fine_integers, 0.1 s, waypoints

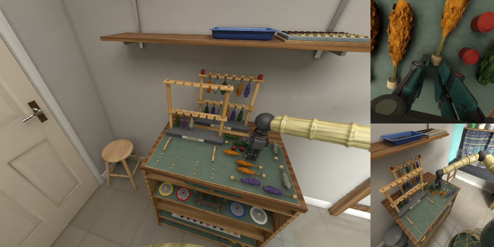R 730 -225 28, 0 0 -100, 100 -3 0, 20. Camera 135 18 648, 78 17 -60, 21 -98 0
73042,-22516,2810,-22526,-21857,5,2017

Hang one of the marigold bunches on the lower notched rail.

73069,-22582,2863,-22717,-21850,-24,1175
